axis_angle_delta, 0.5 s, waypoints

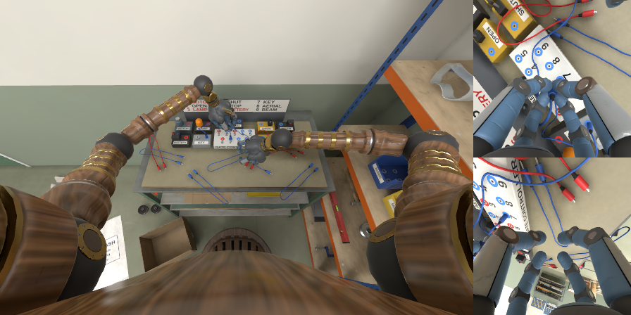R 558 -40 155, 26 47 -84, -82 56 6, 34, tips 0 -27 179, 26 0 178, 0 27 178, -27 0 179. L 724 37 182, -2 -37 -93, -100 -7 5, 7, tips 0 13 179, 13 0 179, 0 -13 180, -14 0 179. Base. Head 0 60. Camera 106 -1 919, 50 0 -87, 0 -100 0

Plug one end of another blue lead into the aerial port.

right position: 0.0 -6.1 -1.9; rotation: 0.01 0.48 -0.87 51.2; gripper: 3.4; thumb: 0.0 0.0 0.0; index: 0.0 0.0 0.0; middle: 0.0 0.0 0.0; ring: 0.0 0.0 0.0
left position: 11.0 -5.6 -1.8; rotation: 0.37 -0.30 0.88 43.2; gripper: 0.0; thumb: 0.0 -2.3 -1.5; index: -3.2 -0.1 -2.3; middle: 0.0 3.4 -2.5; ring: 3.3 -0.1 -2.3
base: 0.0 0.0 0.0
head: 0.1 0.0
